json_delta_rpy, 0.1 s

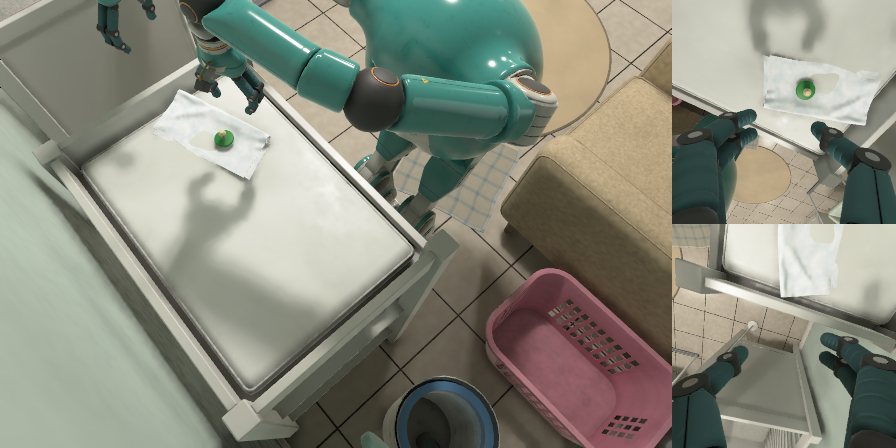R 499 -429 1081, 0 0 -100, 93 36 0, 80, tips 0 -49 146, 12 48 147, -12 48 147. L 445 -167 1066, 0 0 -100, 45 -90 0, 60, tips 0 39 145, 12 -38 146, -12 -38 147. Camera 686 422 1837, -26 -30 -92, -76 65 0

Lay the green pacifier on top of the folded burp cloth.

{"left": {"position": {"x": -0.7, "y": 0.9, "z": 1.7}, "grip": 0.48}}
